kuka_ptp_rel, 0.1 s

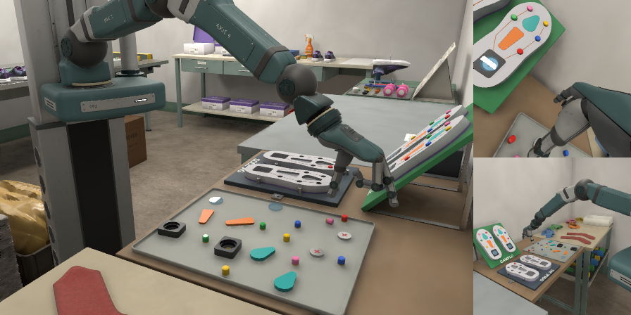R joints -16 63 60 13 0, 800 231 81, 12 3 -99, 95 28 12, 69, tips 15 -10 124, 15 104 124, 7 43 74. Torso joints 653. Camera 1171 -352 388, -74 58 -34, 62 79 0

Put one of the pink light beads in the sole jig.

PTP_REL {A1 0.00, A2 -0.47, A3 0.06, A4 0.40, A5 0.00}
GRIP(68.6)
SET_torso({t1 -10.1})
